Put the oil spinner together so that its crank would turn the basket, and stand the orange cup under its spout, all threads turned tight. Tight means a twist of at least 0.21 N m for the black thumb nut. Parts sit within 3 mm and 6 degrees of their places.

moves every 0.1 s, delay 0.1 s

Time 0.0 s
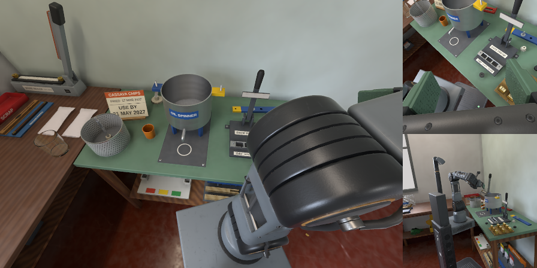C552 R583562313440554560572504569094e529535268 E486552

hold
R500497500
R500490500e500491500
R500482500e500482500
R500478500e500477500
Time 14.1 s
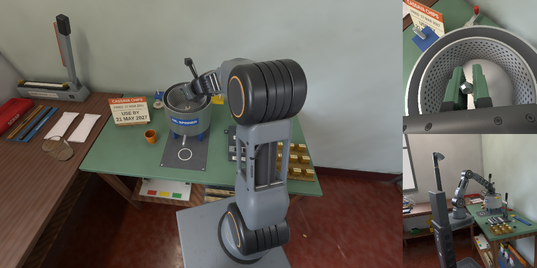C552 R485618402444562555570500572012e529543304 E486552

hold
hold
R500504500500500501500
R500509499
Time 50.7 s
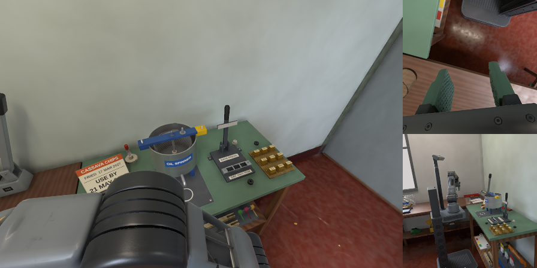C540 R421616265529596507574482435052e487550268 E473540

R539515534497515494500
R539515534498515494500
R539515533498516494500
R539515532498516495500
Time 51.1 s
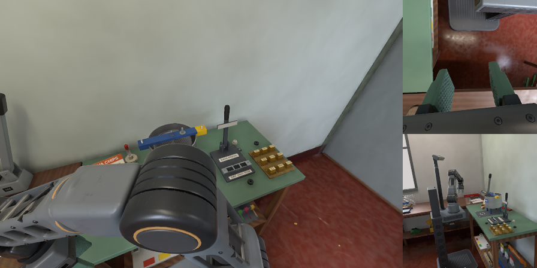C540 R438623279537593495555473421052e496545274 E473540

R539515532498516496500
R540515532499516496500
R539516532500516496500
R539516532500516497500
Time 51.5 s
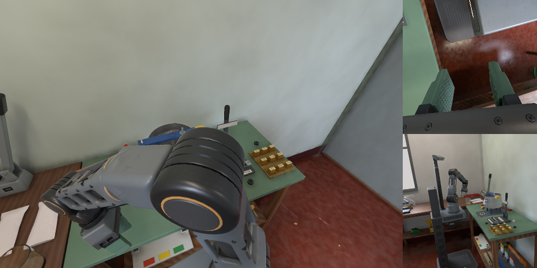C540 R455629293540590483533468411052e504543279 E473540

R539516532500516498500
R540516532500517498500
R540516532501517498500
R539516532501517499500
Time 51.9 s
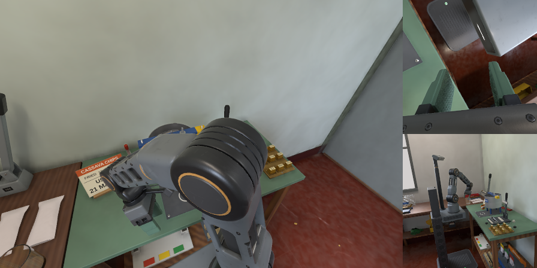C540 R472636306537589472508467406052e510542283 E473540

R539516532502516499500
R540516532502516499500
R540516531503517500500
R541516531504517500500
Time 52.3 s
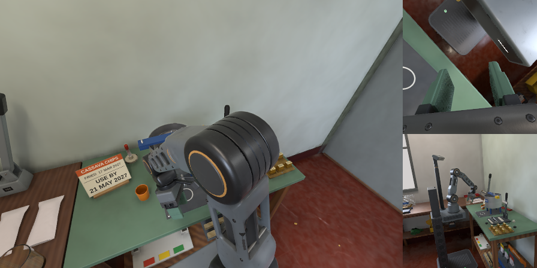C540 R489643319530589465484468406052e514542288 E473540

R541517531504517500500
R541517531505517500500
R541517531505517500500
R542516531506516501500
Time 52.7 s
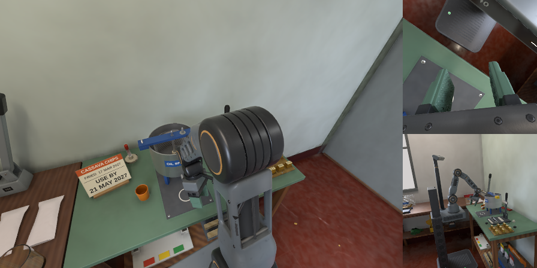C540 R507650331520591464461473412052e517543294 E473540

R542516532507516501500
R542516532508516501500
R542517531508516500500
R542517531509516500500
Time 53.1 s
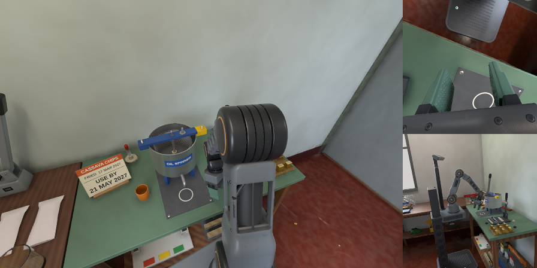C540 R527658345508595469438481424052e525546306 E473540

R543517531509516500500
R544516531510516500500
R544516531510516500500
R544517531511516500500
